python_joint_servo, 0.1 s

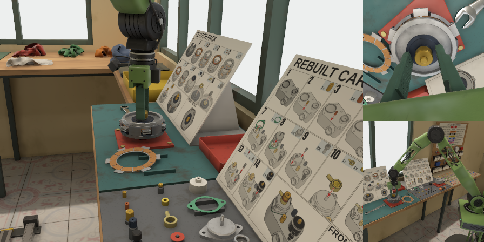R joints -6 37 108 0 35 65, 808 81 872, 0 0 -100, 85 52 0, 40. Torso joints 558. Base. Camera 185 -480 1154, 77 54 -33, 58 -81 4
arm.servo_j([-0.108, 0.641, 1.885, -0.001, 0.619, 1.131])
arm.gripper.move(0.040)
torso.move(0.558)
base.move(0.000, 0.000, 0.000)

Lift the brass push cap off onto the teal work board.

arm.servo_j([-0.108, 0.642, 1.885, -0.001, 0.620, 1.123])
arm.gripper.move(0.000)
